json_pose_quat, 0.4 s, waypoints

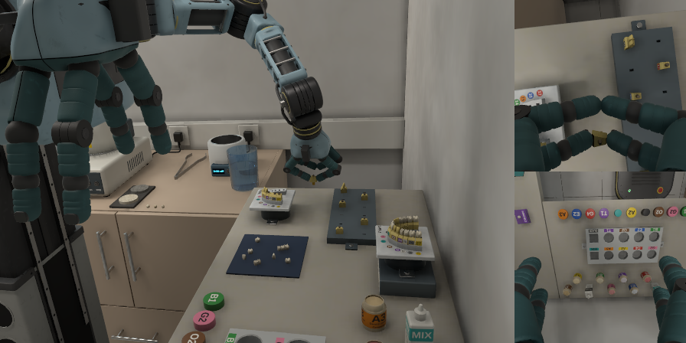R 341 -359 375, 0 0 -100, 0 100 0, 112, tips 19 -66 131, 19 66 131, -19 66 131, -19 -66 131. L 420 320 90, 6 38 -92, 99 -12 1, 0, tips 19 8 108, 19 -7 108, -19 -14 109, -19 13 109. Base. Camera 541 -655 489, -24 90 -36, 97 23 -8
{"right": {"position": [0.341, -0.359, 0.375], "rotation": [0.001, -0.001, -1.000, -0.002], "gripper": 0.112, "thumb": [0.019, -0.066, 0.131], "index": [0.019, 0.066, 0.131], "middle": [-0.019, 0.066, 0.131], "ring": [-0.019, -0.066, 0.131]}, "left": {"position": [0.420, 0.320, 0.090], "rotation": [0.124, -0.732, -0.653, -0.149], "gripper": 0.000, "thumb": [0.019, 0.008, 0.108], "index": [0.019, -0.007, 0.108], "middle": [-0.019, -0.014, 0.109], "ring": [-0.019, 0.013, 0.109]}, "base": [0.000, 0.000, 0.000]}

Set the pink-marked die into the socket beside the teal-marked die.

{"right": {"rotation": [0.001, -0.001, -1.000, -0.001]}, "left": {"position": [0.319, 0.329, 0.085], "rotation": [0.119, -0.765, -0.614, -0.151], "thumb": [0.019, 0.006, 0.107], "index": [0.019, -0.006, 0.107], "middle": [-0.019, -0.010, 0.107], "ring": [-0.019, 0.010, 0.107]}}
